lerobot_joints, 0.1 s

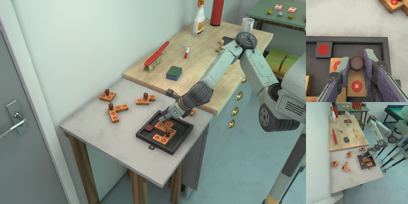R joints 39 107 -82 142 -111 83 96, 614 200 37, 59 13 -79, 21 -98 0, 20. Torso joints 618. Base. Camera 40 833 830, 55 -54 -64, -70 -71 0
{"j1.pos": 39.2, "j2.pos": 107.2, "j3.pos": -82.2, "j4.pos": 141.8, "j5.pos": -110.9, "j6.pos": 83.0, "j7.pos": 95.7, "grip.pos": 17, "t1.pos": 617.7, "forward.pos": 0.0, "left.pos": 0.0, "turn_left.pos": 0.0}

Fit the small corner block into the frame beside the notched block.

{"j1.pos": 39.1, "j2.pos": 107.1, "j3.pos": -82.4, "j4.pos": 141.8, "j5.pos": -111.1, "j6.pos": 82.9, "j7.pos": 95.7, "grip.pos": 28, "t1.pos": 617.6, "forward.pos": -0.2, "left.pos": 0.1, "turn_left.pos": 0.0}
